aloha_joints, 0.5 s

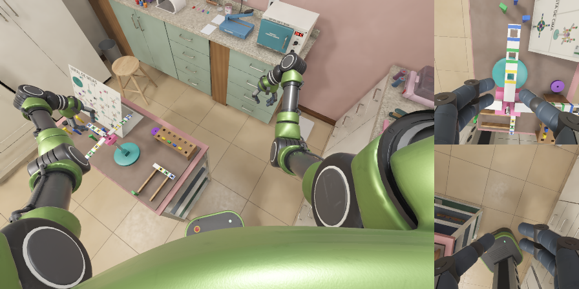R joints 21 27 81 39 -103 102, 616 -364 308, 0 -5 -100, -38 -92 4, 30, tips 0 -24 145, 12 23 147, -12 23 147. L joints 29 47 45 37 -85 105, 680 480 295, -7 0 -100, 68 -73 -5, 31, tips 0 25 145, 12 -24 147, -12 -24 147. Torso joints 836. Base. Camera 97 -12 1020, 43 -10 -90, -22 -98 0
[0.504, 0.819, 0.786, 0.645, -1.486, 1.824, 0.25, 0.000, 0.025, 0.145, 0.012, -0.024, 0.147, -0.012, -0.024, 0.147, 0.375, 0.478, 1.418, 0.678, -1.803, 1.774, 0.24, 0.000, -0.024, 0.145, 0.012, 0.023, 0.147, -0.012, 0.023, 0.147, 0.836, 0.000, 0.000, 0.000]

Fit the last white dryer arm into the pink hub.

[0.504, 0.820, 0.783, 0.645, -1.485, 1.824, 0.25, 0.000, 0.024, 0.146, 0.012, -0.023, 0.147, -0.012, -0.023, 0.147, 0.374, 0.479, 1.417, 0.678, -1.803, 1.775, 0.24, 0.000, -0.024, 0.145, 0.012, 0.023, 0.146, -0.012, 0.023, 0.146, 0.836, 0.010, -0.019, 0.125]
